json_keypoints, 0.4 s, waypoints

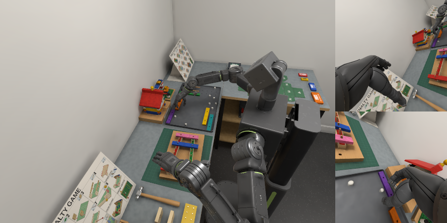R 581 -259 900, -2 1 -100, 73 68 -1, 37, tips 12 14 105, 20 64 105, 5 65 105, -8 34 56, -18 33 50. L 331 401 1181, 32 -13 -94, -86 37 -34, 81, tips 13 10 103, 18 -89 104, 3 -90 105, -11 -90 102, -24 -88 86. Base. Camera 90 776 1845, 38 -65 -66, -89 -45 -7
{"right": {"points": [583.7, -259.6, 1020.4, 559.8, -278.0, 900.8, 601.7, -239.1, 900.0], "thumb": [12.4, 14.5, 104.6], "index": [20.1, 64.1, 105.4], "middle": [5.1, 64.6, 105.3], "ring": [-8.3, 33.7, 55.7], "little": [-18.1, 32.6, 50.3]}, "left": {"points": [292.6, 417.0, 1294.0, 287.1, 419.4, 1164.0, 374.1, 382.6, 1198.6], "thumb": [12.7, 10.4, 103.3], "index": [17.7, -89.1, 104.2], "middle": [3.3, -89.6, 105.2], "ring": [-10.5, -90.1, 102.1], "little": [-23.7, -87.9, 85.7]}, "base": [0.0, 0.0, 0.000]}

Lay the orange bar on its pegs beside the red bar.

{"right": {"points": [652.8, -388.2, 1004.5, 624.2, -394.9, 884.7, 680.0, -381.1, 884.4], "thumb": [12.5, 14.4, 104.6], "index": [20.1, 63.9, 105.4], "ring": [-8.3, 34.5, 55.2], "little": [-17.7, 32.5, 49.8]}, "left": {"points": [292.6, 417.0, 1294.0, 287.2, 419.5, 1164.0, 374.2, 382.7, 1198.6]}}
